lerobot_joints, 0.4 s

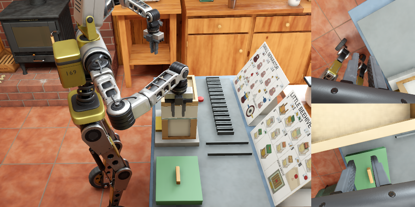R joints 100 91 -90 120 -85 98 -41, 321 -399 1054, 0 0 -100, 94 -34 0, 30. L joints 116 42 -112 112 -74 79 95, 400 160 1053, 0 0 -100, 50 -86 0, 18. Torso joints 463. Base. Camera -58 -1314 1877, 23 75 -61, 95 -32 -4
{"right_j1.pos": 99.9, "right_j2.pos": 91.5, "right_j3.pos": -90.4, "right_j4.pos": 120.2, "right_j5.pos": -85.4, "right_j6.pos": 98.3, "right_j7.pos": -41.0, "right_grip.pos": 28, "left_j1.pos": 115.7, "left_j2.pos": 42.3, "left_j3.pos": -112.4, "left_j4.pos": 112.4, "left_j5.pos": -74.0, "left_j6.pos": 79.1, "left_j7.pos": 95.0, "left_grip.pos": 16, "t1.pos": 463.3, "forward.pos": 0.0, "left.pos": 0.0, "turn_left.pos": 0.0}

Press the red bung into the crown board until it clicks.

{"right_j1.pos": 100.0, "right_j2.pos": 91.7, "right_j3.pos": -90.4, "right_j4.pos": 120.4, "right_j5.pos": -85.4, "right_j6.pos": 98.4, "right_j7.pos": -41.1, "right_grip.pos": 28, "left_j1.pos": 115.7, "left_j2.pos": 42.2, "left_j3.pos": -112.3, "left_j4.pos": 112.4, "left_j5.pos": -74.0, "left_j6.pos": 79.0, "left_j7.pos": 95.1, "left_grip.pos": 16, "t1.pos": 463.3, "forward.pos": 0.0, "left.pos": 0.0, "turn_left.pos": -7.4}
